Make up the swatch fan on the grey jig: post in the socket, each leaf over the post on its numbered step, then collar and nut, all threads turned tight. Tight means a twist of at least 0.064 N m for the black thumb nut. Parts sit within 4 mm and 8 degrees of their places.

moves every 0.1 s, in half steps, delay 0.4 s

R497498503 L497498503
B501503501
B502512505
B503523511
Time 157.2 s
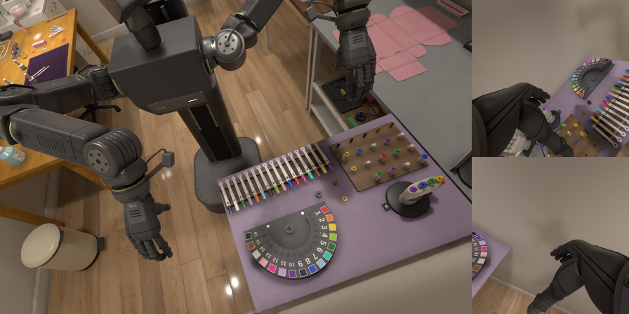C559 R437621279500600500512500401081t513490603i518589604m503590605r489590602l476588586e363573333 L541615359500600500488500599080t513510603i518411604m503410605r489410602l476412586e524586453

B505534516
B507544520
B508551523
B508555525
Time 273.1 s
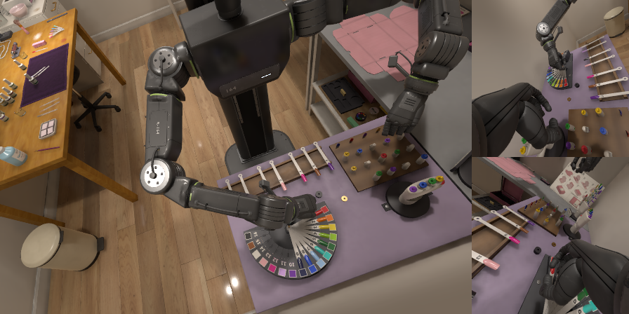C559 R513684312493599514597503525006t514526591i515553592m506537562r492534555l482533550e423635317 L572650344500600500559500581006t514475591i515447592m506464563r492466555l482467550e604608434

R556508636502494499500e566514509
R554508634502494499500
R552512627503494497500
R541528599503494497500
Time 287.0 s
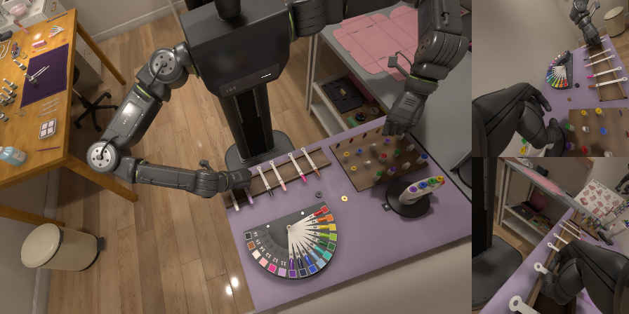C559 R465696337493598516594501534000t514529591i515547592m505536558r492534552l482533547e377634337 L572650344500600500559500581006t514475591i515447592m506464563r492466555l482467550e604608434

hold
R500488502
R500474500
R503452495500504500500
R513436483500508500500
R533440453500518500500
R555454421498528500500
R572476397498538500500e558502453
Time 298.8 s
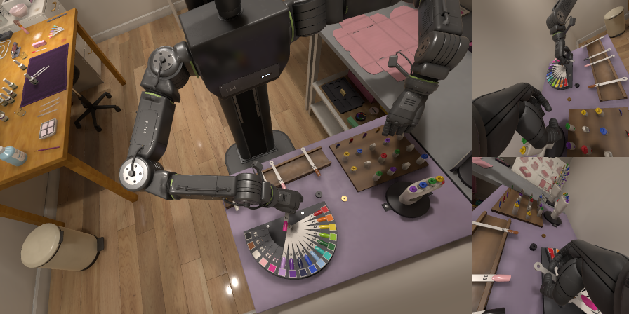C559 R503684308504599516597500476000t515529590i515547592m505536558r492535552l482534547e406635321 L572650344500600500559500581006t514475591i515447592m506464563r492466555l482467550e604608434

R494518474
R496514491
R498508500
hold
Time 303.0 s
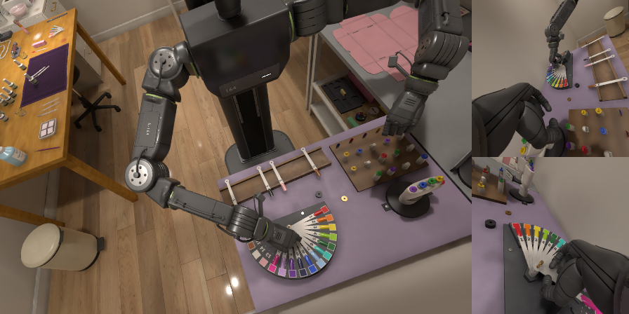C559 R499693287508598516589500455006t514526591i515553592m505536560r492534554l482533549e407638322 L572650344500600500559500581006t514475591i515447592m506464563r492466555l482467550e604608434

R496446532500488500500
R494460573500472500500
R490482609500456500500
R487502637500446500500
R486508649500442500500
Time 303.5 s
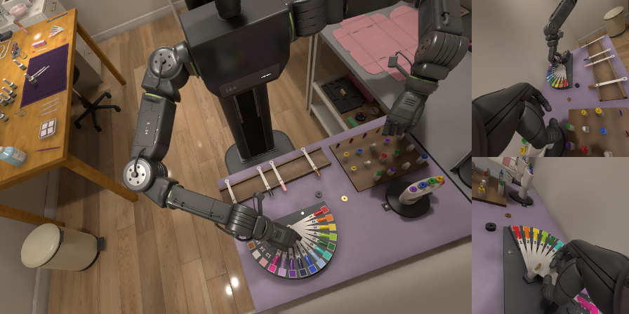C559 R499689288508598516589500455006t514526590i515553592m505536562r492534555l482533550e406637321 L572650344500600500559500581006t514475591i515447592m506464563r492466555l482467550e604608434

R487510656502440500500e485506509
R488510658501438502500
R487512656501438502500
R489516646500442500500
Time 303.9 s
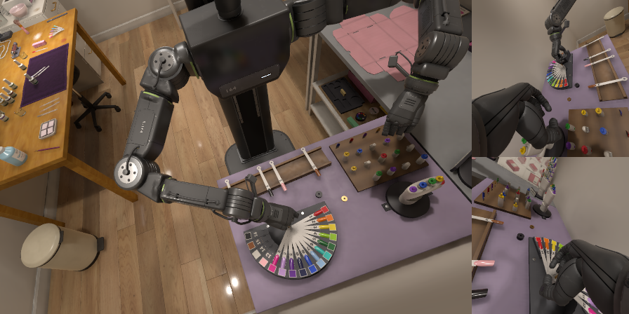C559 R497684304505598517597500476006t514526590i515553592m505537562r492534555l482533550e401635322 L572650344500600500559500581006t514475591i515447592m506464563r492466555l482467550e604608434

R490532617500454500500
R493548583502468500500
R494550546502482500500
R497542520
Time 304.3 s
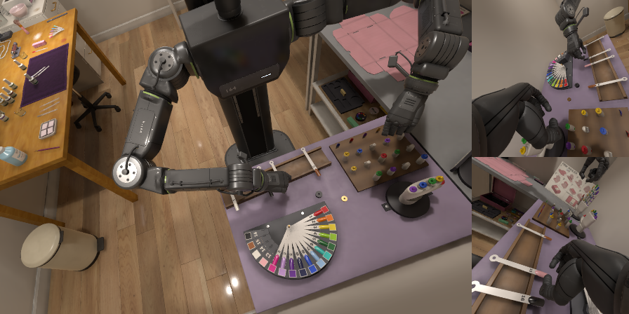C559 R495686331497599517599501512006t514526590i515553592m505537562r492534555l482533550e400636324 L572650344500600500559500581006t514475591i515447592m506464563r492466555l482467550e604608434

hold
R498510501
R498502501
hold
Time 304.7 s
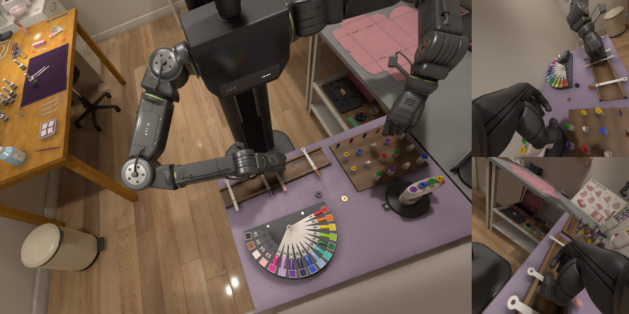C559 R494693347493599516594501534006t514526590i515553592m505537562r492534555l482533550e402641325 L572650344500600500559500581006t514475591i515447592m506464563r492466555l482467550e604608434

hold
R498506500
R499512498
R499516498
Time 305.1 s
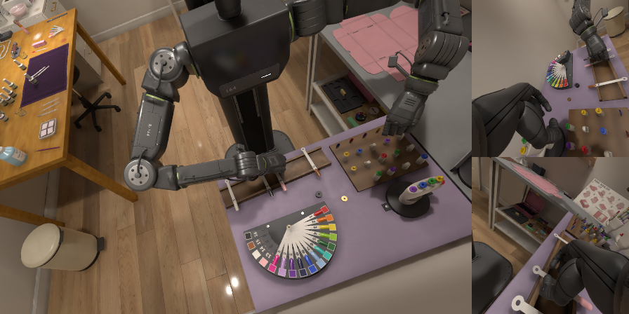C559 R494696348493598516594501535006t514526590i515553592m505537562r492534555l482533550e402643326 L572650344500600500559500581006t514475591i515447592m506464563r492466555l482467550e604608434

R498514500
hold
R500504502
hold
Rt500504500i500495500
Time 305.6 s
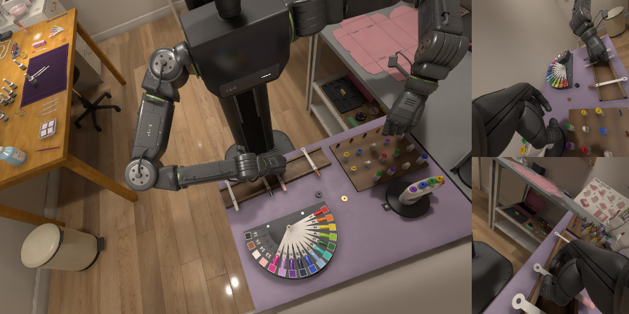C559 R494698347493598516594501535006t514526590i515553592m505537562r492534555l482533550e402644326 L572650344500600500559500581006t514475591i515447592m506464563r492466555l482467550e604608434

hold
hold
Rt500502500i500495500
Rt500502500
Rt500499500i500499500
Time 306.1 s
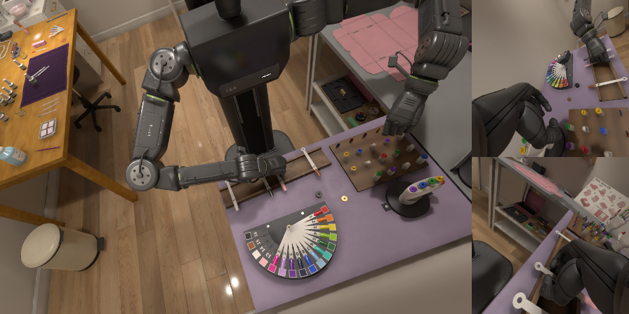C559 R494699347494598516594501535003t514528590i515551592m505537562r492534555l482533550e402644326 L572650344500600500559500581006t514475591i515447592m506464563r492466555l482467550e604608434

Rt500500499i500499499m500500499r500500499l501500499
Rm500500498r500500498l501501498
R498498501t500503499i500497499m500500497
R498492501r500500498l500500498
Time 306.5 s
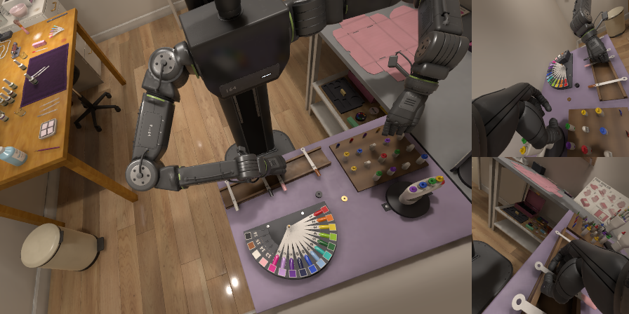C559 R494699347494598516594501535000t514530591i515548592m505537562r492534555l482533550e402644326 L572650344500600500559500581006t514475591i515447592m506464563r492466555l482467550e604608434

R498486501m500500498l500500499
R498482500r500501498l500500499
R498484500t501502499
R498490501
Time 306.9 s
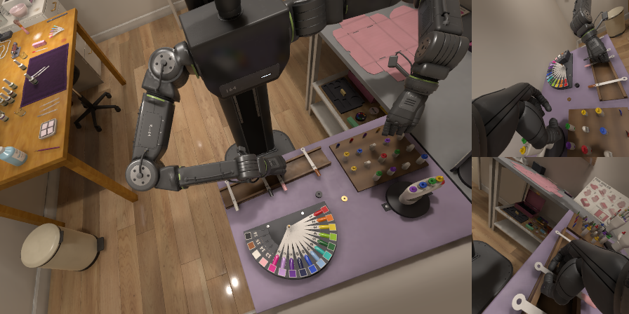C559 R494699347493598516594501535000t514529590i515547592m505537560r492534553l482533548e402644326 L572650344500600500559500581006t514475591i515447592m506464563r492466555l482467550e604608434

hold
hold
hold
R498488501
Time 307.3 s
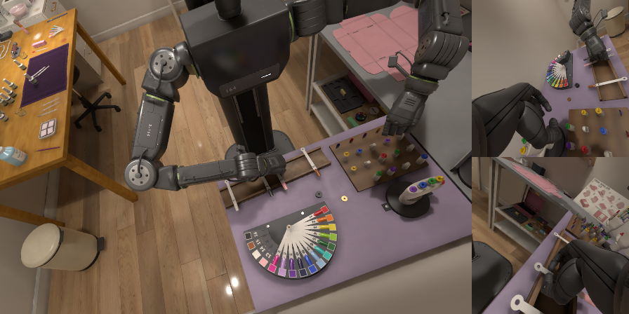C559 R494696347494598516594501535000t514529591i515547592m505537558r492535552l482533547e402643326 L572650344500600500559500581006t514475591i515447592m506464563r492466555l482467550e604608434

R498474500
R500450492500504500500
R499434479500512500500e493464486
R502438445500530500500e487462488
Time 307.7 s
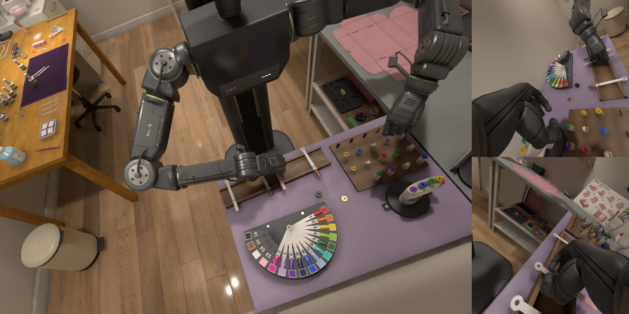C559 R494696347493598516594501535000t515529591i515547592m505537558r492535551l482533547e402643326 L572650344500600500559500581006t514475591i515447592m506464563r492466555l482467550e604608434

R504456406500548500500e481468495
R505478377500564502500e484480500
R504490363500572502500e490486499
R506498357498576501500
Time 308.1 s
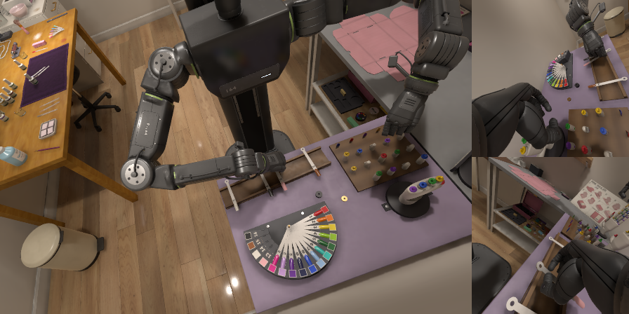C559 R494688345494598516595501530000t515529591i515547592m505537558r492535551l482533547e401638324 L572650344500600500559500581006t514475591i515447592m506464563r492466555l482467550e604608434

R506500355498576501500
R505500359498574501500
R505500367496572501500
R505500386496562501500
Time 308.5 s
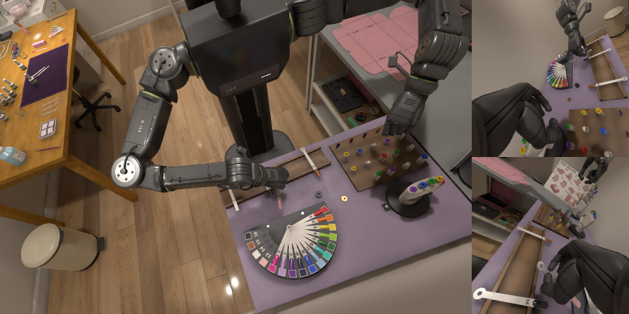C559 R495684327498598518600502499000t515529591i515547592m505537558r492535551l482533547e399635324 L572650344500600500559500581006t514475591i515447592m506464563r492466555l482467550e604608434

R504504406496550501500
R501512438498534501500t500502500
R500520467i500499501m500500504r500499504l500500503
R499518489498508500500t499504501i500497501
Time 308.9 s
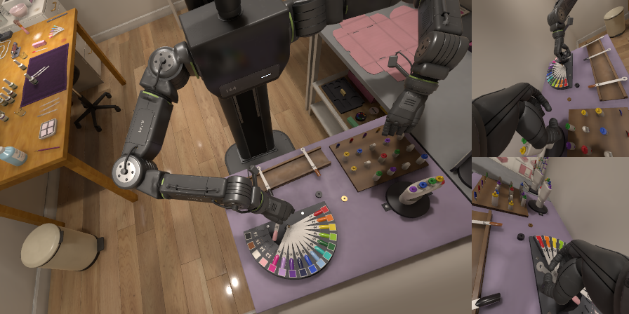C559 R497684302505598517589503455000t515529591i515547592m505537558r492535551l482533547e401635323 L572650344500600500559500581006t514475591i515447592m506464563r492466555l482467550e604608434

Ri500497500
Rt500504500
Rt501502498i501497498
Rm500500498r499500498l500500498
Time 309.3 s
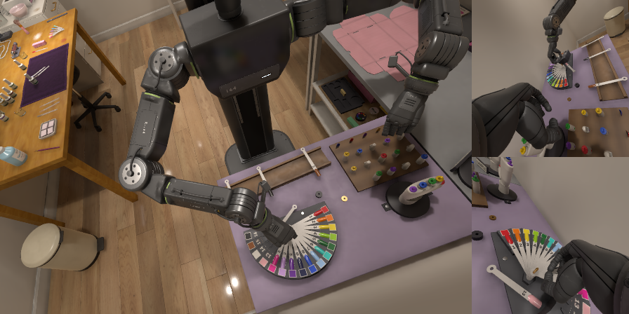C559 R498685289508599514576503436000t515532590i516545591m505537559r492535552l482533548e405636322 L572650344500600500559500581006t514475591i515447592m506464563r492466555l482467550e604608434

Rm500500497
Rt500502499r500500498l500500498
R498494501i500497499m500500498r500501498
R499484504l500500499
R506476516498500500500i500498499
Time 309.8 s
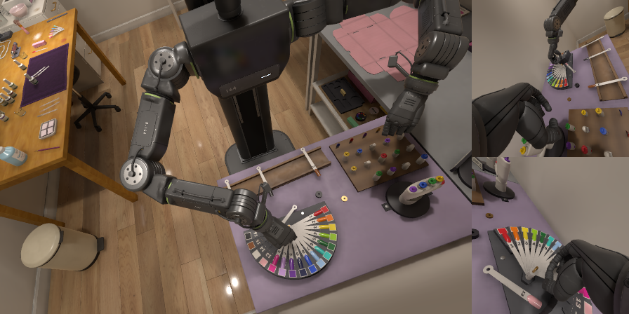C559 R498687288508599513576503435000t515534590i516543592m505537561r492534554l482533549e405637322 L572650344500600500559500581006t514475591i515447592m506464563r492466555l482467550e604608434

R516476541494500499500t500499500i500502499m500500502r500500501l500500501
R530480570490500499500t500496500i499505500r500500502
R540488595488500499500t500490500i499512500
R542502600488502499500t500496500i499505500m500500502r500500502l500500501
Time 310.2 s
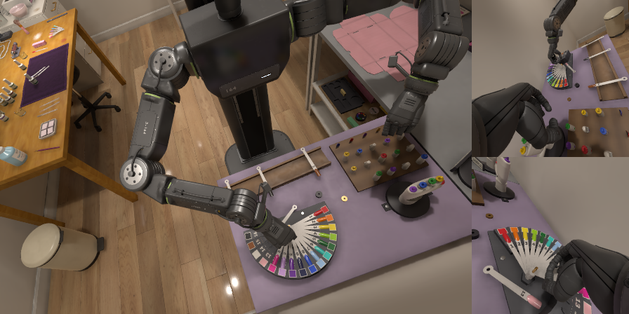C559 R498685289508599513576502435000t515534590i516543592m505537558r492535552l482533547e405637322 L572650344500600500559500581006t514475591i515447592m506464563r492466555l482467550e604608434

R536520586490502498500t500493500i499507500
R524536558494500499500t500494500i499506500
R511546530m500500501r500499501l501500501
R503550511
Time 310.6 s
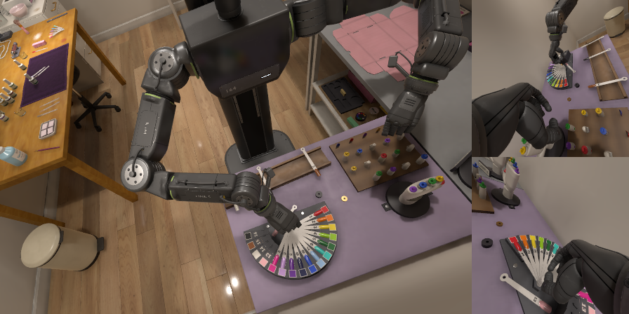C559 R503682301509599507575498434003t515528590i515551592m506537560r492535554l482533548e407640322 L572650344500600500559500581006t514475591i515447592m506464563r492466555l482467550e604608434

R499552504
R498546501e502516509
R498540501498500500500e502512507
R498526501
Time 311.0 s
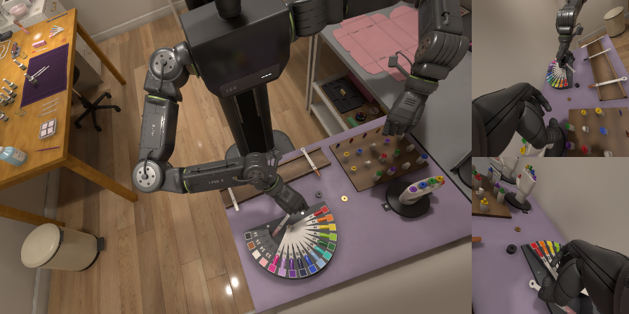C559 R507689310509600504575496434013t514522590i514557592m506537562r492534555l482533550e410646324 L572650344500600500559500581006t514475591i515447592m506464563r492466555l482467550e604608434

R498514501
hold
hold
hold
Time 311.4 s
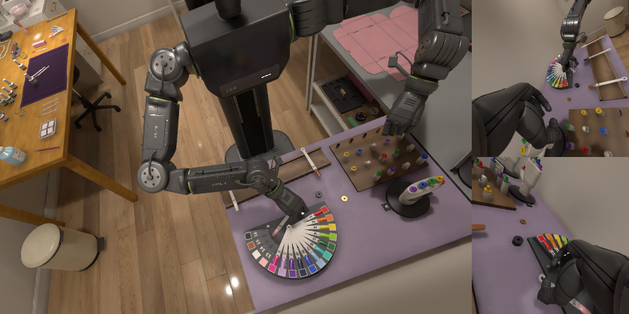C559 R507696310509600504575496434013t514521590i514558592m506537562r492534556l482533550e410648326 L572650344500600500559500581006t514475591i515447592m506464563r492466555l482467550e604608434

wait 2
R498506500
R498512500
R498516501
R498514501
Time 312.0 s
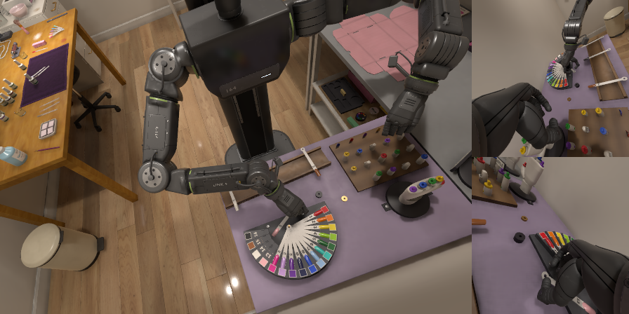C559 R507698310509600503575495434013t514521590i514558592m506537562r492534556l482533550e410648326 L572650344500600500559500581006t514475591i515447592m506464563r492466555l482467550e604608434

R498510501
hold
hold
Rt500502500i500497500
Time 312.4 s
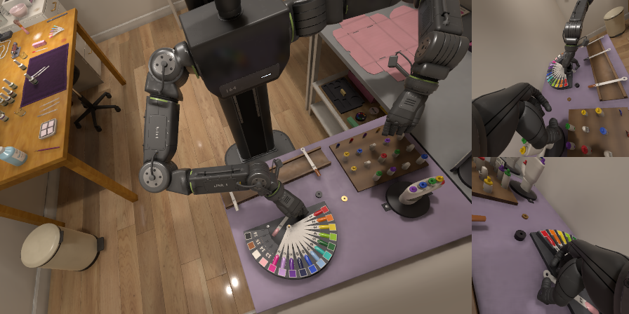C559 R507701310509600503575495434013t514521590i514558592m506537562r492534556l482533550e410650327 L572650344500600500559500581006t514475591i515447592m506464563r492466555l482467550e604608434

Rt500505500i501495500
Ri501495500
Ri501495500
Ri500495500
Rt500501500i500495500
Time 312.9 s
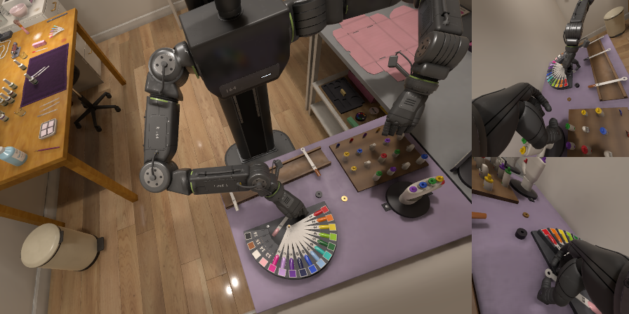C559 R507701310509600503575495434013t514522590i514557592m506537562r492534556l482533550e410650327 L572650344500600500559500581006t514475591i515447592m506464563r492466555l482467550e604608434

Rt500502500i500495500
Rt500499500i500499499
Rt500501499i500498498m500500499r500500498l500500499
Rm500500497l500500498
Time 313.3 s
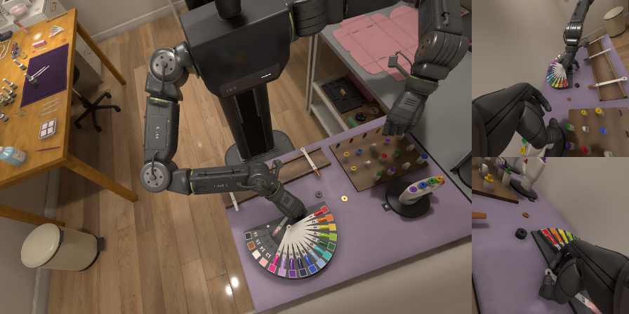C559 R507701310509600503575495434004t515526590i515550592m506537562r492534556l482533550e410650327 L572650344500600500559500581006t514475591i515447592m506464563r492466555l482467550e604608434

Rt500503499i500497500r500500498
Rm500500497r500500498l500500498
hold
Rt501503499i501497498r500501498
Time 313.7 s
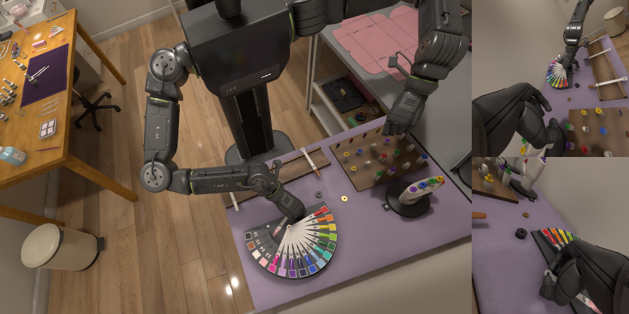C559 R507701310509600503575495434004t514525590i515548591m506537562r492534555l482533549e410650327 L572650344500600500559500581006t514475591i515447592m506464563r492466555l482467550e604608434

R498498501500498500500
R495498505500492500500
R488498507500484500500
R481498512500474498500
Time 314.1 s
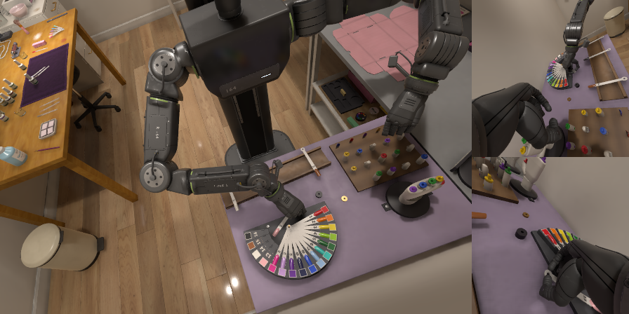C559 R507701310509600503575495434004t514526591i515548593m506537559r492533553l482533547e410650327 L572650344500600500559500581006t514475591i515447592m506464563r492466555l482467550e604608434

R474496514500468498500
R470496513500464500500
R470498513500462500500
R470498511500460500500
